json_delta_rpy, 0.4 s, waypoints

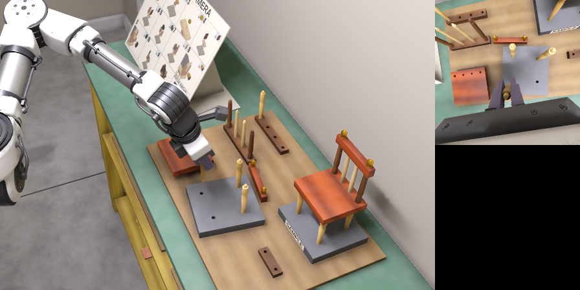R 678 16 132, 37 2 -93, 5 -100 -1, 13. Base. Camera 323 -761 1020, 32 64 -70, 90 -43 2

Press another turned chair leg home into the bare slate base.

{"arm": {"position": {"x": -5.8, "y": -4.2, "z": -24.9}, "rotation": {"roll": 0.0, "pitch": 0.0, "yaw": -0.5}, "grip": 0.00}, "base": {"forward": 0.0, "left": -0.1, "turn_left": 0.0}}
